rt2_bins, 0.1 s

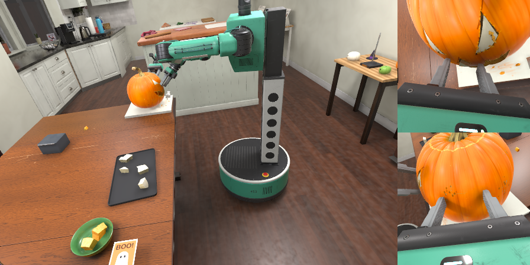R 760 -92 974, 8 91 -42, 100 -9 0, 70. L 631 29 951, 60 39 -70, -6 -84 -53, 50. Base. Camera 38 1480 1489, 22 -82 -54, -98 -18 -12

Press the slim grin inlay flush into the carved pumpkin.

0 128 128 128 128 128 128 93 128 128 128 128 128 128 139 128 128 128
